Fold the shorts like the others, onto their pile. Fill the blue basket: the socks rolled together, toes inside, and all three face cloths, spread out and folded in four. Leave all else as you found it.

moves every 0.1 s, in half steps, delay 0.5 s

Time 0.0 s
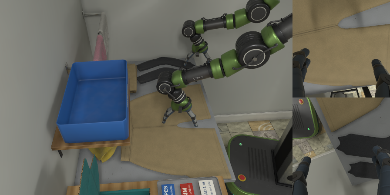C543 R574723554500600500403500524126t500425646i512574647m488574647e636635542 L536723441500600500597500476126t500575645i512426647m488426647e592623434

R502498500 L504496499
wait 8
Rt500501500i500499500m500499500 Lt500499500i500501500m500501500
R502498500498506502500t500502501i500498501m500498501 L506498501500494500500t500497501i500502501m500502501
R502498500499514504500t500507503i500494502m500494502 L509498503500490500500t500492503i500506502m500506502
R502498498499522506500t500503501i500499501m500499501 L511496504500484500500t500497501i500502501m500502501
R501498496497526507500t500508503i500494502m500494502 L515496506500482500500t500492503i500507502m500507502
R501498494497528509500t500498498i500500499m500500499 L517496507500478500500t500501498i500500499m500500499
R499496492497530509500t500500498i500499499m500499499 L520496511500476502500t500500498i500501499m500501499
R497496492497532509500i500500498m500500498 L524498512500474502500i500500498m500500498
R496496490495534509500t500502499i500498499m500498499 L529498515500472500500t500498499i500502499m500502499
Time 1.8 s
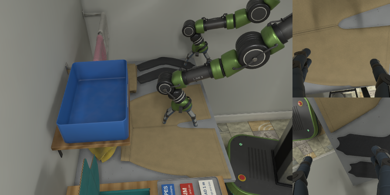C543 R573723554499600500405499530123t500430648i512570648m488570648e637636542 L536723441500600500598500480123t500570647i512430648m488430648e593623434

R496496490496536511500t500503499i500497499m500497499 L531498517500472500500t500496499i500503499m500503499
R496496489496538511500t500504499i500496499m500496499 L532498519500470500500t500496500i500504500m500504500
R496496487496540511500t500504500i500496500m500496500 L534498521500470500500t500495500i500504500m500504500
R493496485494542513500t500505500i500495500m500495500 L536498522502468500500t500495500i500505500m500505500
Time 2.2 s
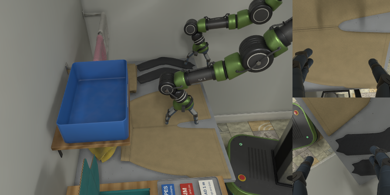C543 R573723553494600499411495545121t500431646i512568648m488568648e640638542 L539723443500600500600500493120t500569646i512432647m488432647e598628433

R493496485494542513500t500506500i500495500m500495500 L541498523502466500500t500495500i500505500m500505500
R491496485494544513500i500495500m500495500 L541498523502466500500t500495500i500505500m500505500
R491496485496544513500t500505500i500495500m500495500 L543498523500466500500t500496500i500505500m500505500
R491496483496546513500t500504501 L543498525500466500500i500502500m500502500
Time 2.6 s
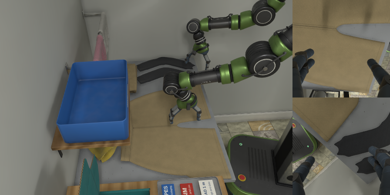C543 R572722551488599499423492563111t500435645i512564647m488564647e645640542 L543723446500600500600500509111t500564646i512436647m488436647e605633432

R493496483496546513500t500513501i500490501m500490501 L543498525500464500500t500488501i500509501m500509501
R491494481494546513500t500505500i500495500m500495500 L543498527500464500500t500495500i500505500m500505500
R491494481494546513500i500496500m500496500 L543498525500464500500t500497500
R491496481494546513500t500502500i500497500m500497500 L543500527500464500500t500499500i500501500m500501500
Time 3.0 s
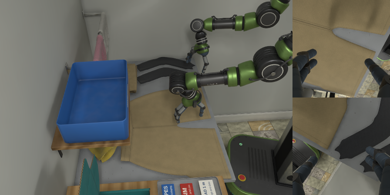C543 R570722549481598500441489580100t500441645i512558647m488558647e651643541 L549723450500600500596500527099t500558646i512442647m488442647e613638432

R491496483494546515500t500502500i500498500m500498500 L543500525502464502500t500489499i500507500m500507500
R491496483494546515500t500505500i500497500m500497500 L543500525502464500500t500496500i500504500m500504500
R491494483496546515500t500513499i500490500m500490500 L543498525502464500500i500504500m500504500
R491496481496546513500t500504500i500496500m500496500 L541498525500464500500t500495500i500504500m500504500
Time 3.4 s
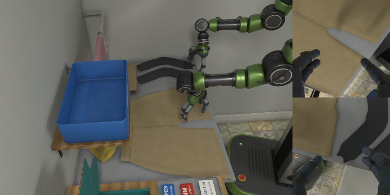C543 R568721546475597503464488593085t500449646i512551647m488551647e657645539 L556723454500600500589500546086t500551646i512448647m488448647e622642431

R493496483496544513500i500500499m500500499 L541498523500466500500t500489499i500508500m500508500
R491496483494542513500t500505500i500496500m500496500 L539498524500466502500t500497500i500504500m500504500
R493496485494542513500t500501500i500497500m500497500 L536500522500468502500t500499500i500501500m500501500
R491496485496540513500t500504499i500496500m500496500 L536500520500468500500i500503500m500503500
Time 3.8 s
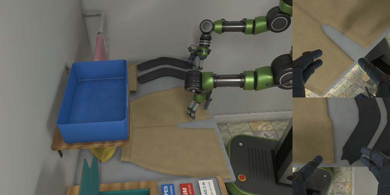C543 R566721544469595508490489599076t500454646i512547647m488547647e664647537 L563723458500600500578500563077t500546646i512452647m488452647e631645430

R494498487496538511500t500501500i500497500m500497500 L532500519502470500500t500496500i500502500m500502500
R494496487496536511500t500506500i500497500m500497500 L529498517502472500500t500497500i500503500m500503500
R494496489496536511500t500513498i500491499m500491499 L527500516500472500500t500497500i500503500m500503500
R496498489498534511500t500503500i500495500m500495500 L523498514500474500500t500491498i500508499m500508499
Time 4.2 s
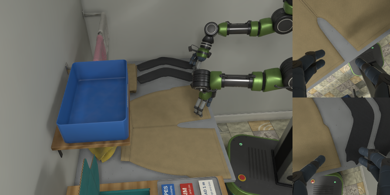C543 R564720541465593513515491598066t500460646i512543647m488543647e669648535 L569723462500600500564500577066t500540646i512458647m488458647e640647429

R496498490497532509500t500501500i500499500m500499500 L520500513500476500500t500498500i500505500m500505500
R497498492497528509500t500504500i500496500m500496500 L516498509500478502500t500495500i500504500m500504500
R499498494497526509500t500500501i500497500m500497500 L513500506500480500500t500490499i500508499m500508499
R499498496497522509500t500503500 L509498505500482502500t500498500i500502500m500502500
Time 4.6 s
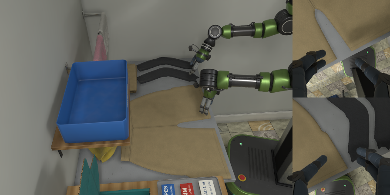C543 R563720539463591519536495593056t500465645i512538647m488538647e673649533 L573723465500600500551500586060t500538646i512460647m488460647e646649428

Rt500498500i500498500m500498500 Lt500502500i500501500m500501500
Ri500499500m500499500
R502498500t500498500 L502498500502498500500
R502498500500502500500
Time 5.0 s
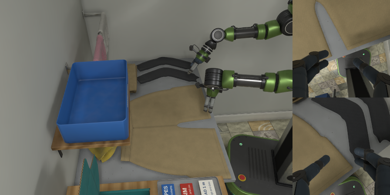C543 R562720538463590524551498586047t500469645i512534646m488534646e675649532 L576723467500600500539500592047t500531645i512467647m488467647e650649427

hold
hold
hold
hold
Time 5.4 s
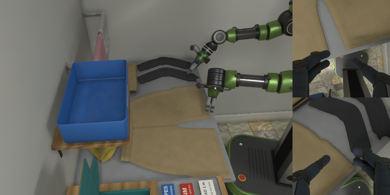C543 R562719538462589526556500583048t500467645i512532646m488532646e677649532 L577723467500600500534500594047t500532645i512468646m488468646e652649426

hold
hold
R504498499 L502498500
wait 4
L502498500
Re500506500 Le502506500
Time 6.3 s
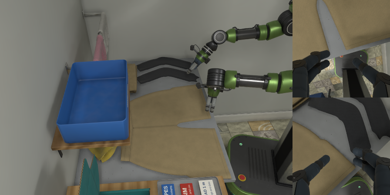C543 R562719538463589526557500582048t500467645i512532646m488532646e677649532 L576723467500600501534500594047t500532645i512468646m488468646e652649426

Re502512500 Le502512500
Re504520499 Le504520499
Re504524499 Le504524499
R502496500e504530499 Le504530499
Re506536499 L502496500e504534499
Re506540499 Le504540499
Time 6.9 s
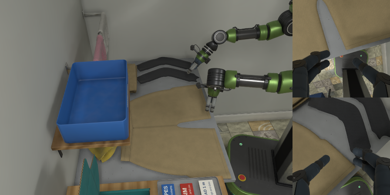C543 R562719538463589526557500582048t500467645i512532646m488532646e677650532 L577723467500600501534500594047t500532645i512468646m488468646e652650426

Re504544499 Le504544499
Re504548499 Le504548499
Re502552500 Le502552500
Re502554500 Le502554500
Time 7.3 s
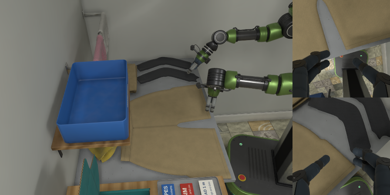C543 R562719538463589526557500582048t500467645i512532646m488532646e678654532 L577723467500600501534500594047t500532645i512468646m488468646e653654426

Re500556500 Le500556500
Re500556500 Le498556500
Re498556500 Le496556501
Re496556501 Le496556501
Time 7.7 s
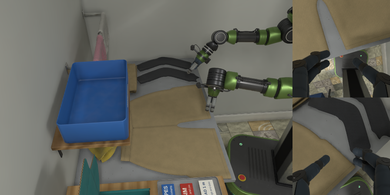C543 R562719538463589526557500582048t500467645i512532646m488532646e679662532 L577722467500600501534500594047t500532645i512468646m488468646e654662426

Re494556501 Le494556501
Re492556501 Le492556503
Re492556501 Le490556504
Re490556502 L502500500e490556504
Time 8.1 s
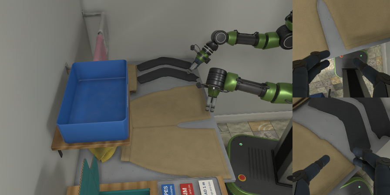C543 R562719538463589526557500582048t500467645i512532646m488532646e679671532 L577722467500600501534500594047t500532645i512468646m488468646e654671426

Re488556500 Le489556504
Re488556500 Le487556504
Re486556500 Le485556505
R502500502e486550500 Le485550505
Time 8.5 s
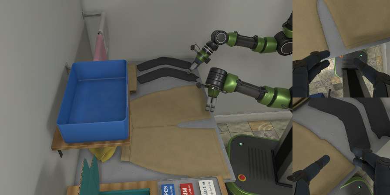C543 R562719538462589526557500582048t500467645i512532646m488532646e679680532 L577722467500600501534500594047t500532645i512468646m488468646e653680426

Re488542500 L502500500e487542504
Re488534500 Le489534504
R502500500e490528500 Le490528504
Re492522499
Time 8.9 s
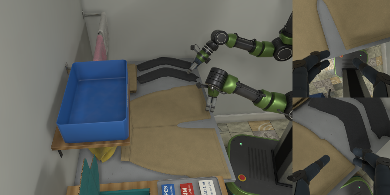C543 R562719538462589526557500582048t500467645i512532646m488532646e677689532 L577722467500600501534500594047t500532645i512468646m488468646e651689426

hold
hold
hold
hold
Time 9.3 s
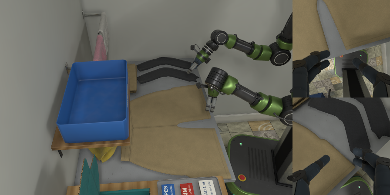C543 R562719538463589526557500582048t500467645i512532646m488532646e676695532 L577722467500600501534500594047t500532645i512468646m488468646e649695427

B501500502
B503500511
B507501524
B512501538
B516501549
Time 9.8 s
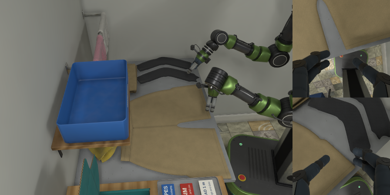C543 R562719538463589526557500582048t500467645i512532646m488532646e675696532 L577722467500600501534500594047t500532645i512468646m488468646e648696427

B519502559
B521502567
B523503574
B524503578
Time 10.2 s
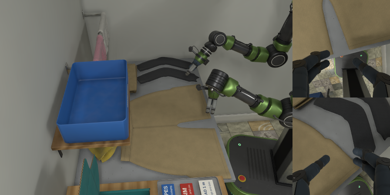C543 R556719530461589523552500586048t500467645i512532646m488532646e669696532 L575722460500600500528500596047t500532645i512468646m488468646e649696425

B524503579
B524503577
B523503573
B521502566
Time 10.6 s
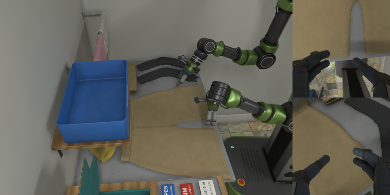C543 R539719505457589516535500594048t500467645i512532646m488532646e649696528 L570723440500600500509500600047t500532645i512468646m488468646e650696419

B517502558
B514501548
R504498502 B511501537
B507500523
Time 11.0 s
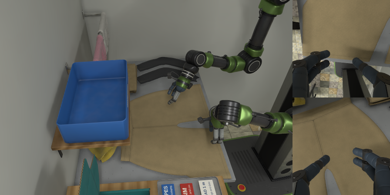C543 R525719471455589506513500599048t500467645i512532646m488532646e628696518 L571723414500600500487499599047t500532645i512468646m488468646e653696412

B503500510
hold
hold
hold
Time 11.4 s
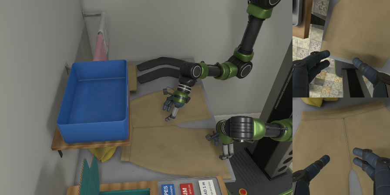C543 R521719447455589499498500600048t500467645i512532646m488532646e616697509 L575723398500600501473499596047t500532645i512468646m488468646e656697409

hold
hold
R496500498i500499500m500499500
R491502495502500501500t500501500 L502502501
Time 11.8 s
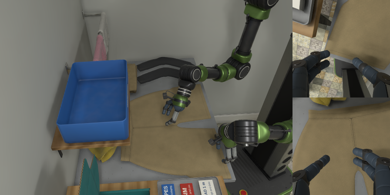C543 R521719445455589498496500600048t500467645i512532646m488532646e615697508 L575722397500600500471500596047t500532645i512468646m488468646e657697408

R481506488t500504500i500497500m500497500 L504504500
R470510480504500500500t500501500i500499500m500499500 L503510499i500501500m500501500
R456514473504500500500t500503500i500497500m500497500 L503512499
R447518468504500500500t500499500i500499500m500499500 L503516499
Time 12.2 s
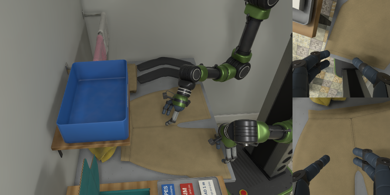C543 R521719445455589498496500600048t500467645i512532646m488532646e614696508 L575723397500600500471500596047t500532645i512468646m488468646e656696408

R438522464504500500500 L504518497t500496500i500503500m500503500
R433524459504500500500t500499500 L504520497t500499500i500501500m500501500
R428526456504500500500 L505522496
R424526454504500500500t500501500i500499500m500499500 L505524496
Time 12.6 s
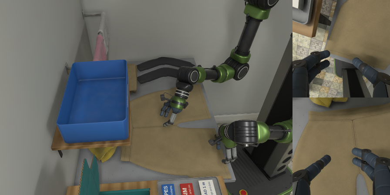C543 R516721442455589500496498600044t500469645i512530647m488530647e610696505 L575724397500600500471500596047t500532645i512469646m488469646e657697408

R423528454504498502500 L505528496
R423528454504498502500 L504528497
R427530454504498502500 L504530497
R431530455504500500500 L506530496
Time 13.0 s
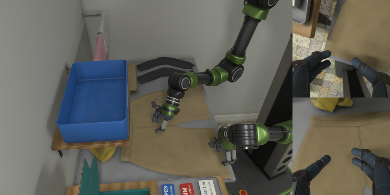C543 R506725436455589503496495600044t500469645i512530647m488530647e600693499 L576727396500600500471500596044t500531645i512470646m488470646e658697409

R436528458504500500500t500501500 L505530496
R442526464504500502500 L505530496
R451526468504500502500t500504499i500497499m500497499 L505530496t500497500i500503500m500503500
R462526474t500501500i500499500m500499500 L505530496t500501500i500501500m500501500
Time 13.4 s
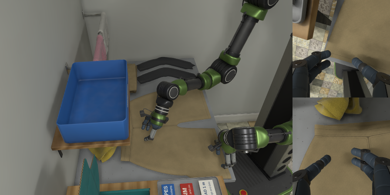C543 R493730428455589504496493600042t500469645i512529647m488529647e589688491 L576732395500600500471499596044t500531645i512470646m488470646e659697409

R471524478 L505528496500498500500t500497500i500503500m500503500
R478524482 L505526496t500500501i500499500m500499500
R481524484 L504524497i500499500m500499500
R485526486 L504524497i500499500m500499500
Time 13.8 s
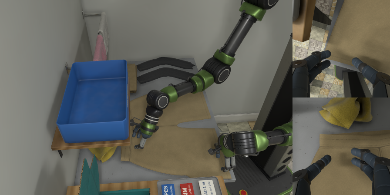C543 R483735422454589507496490599041t500471645i512528646m488528646e579681484 L577737394500600500471499596044t500531645i512470646m488470646e661697410

R487526486 L504522497
R489524487 L504520497t500499499i500501500m500501500
R490522488 L503516499
R491518491 L503512499
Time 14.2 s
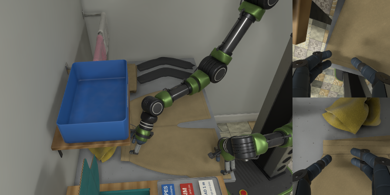C543 R478739418454589508496489599040t500471645i512528646m488528646e574677480 L577741393500600501470499595041t500530646i512471646m488471646e661697410

R494514495 L503508499
R497510496 L503506499
hold
hold
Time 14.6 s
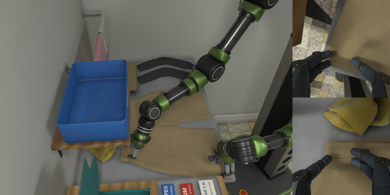C543 R476744416454589508496490599040t500471645i512528646m488528646e570673477 L577745393500600501470499595041t500529645i512472646m488472646e662697410

hold
hold
hold
hold
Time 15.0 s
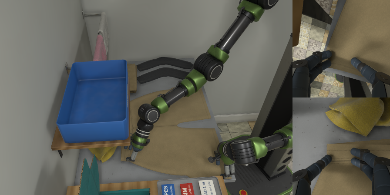C543 R475746415454589507496490599040t500471645i512528646m488528646e568670476 L577746393500600501470499595040t500529645i512472646m488472646e662697410

R502496501
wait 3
R502500501 L501500503
R502502501 L501504503
R502504501 L501506503
R502504501 L502506501
L502504501
hold
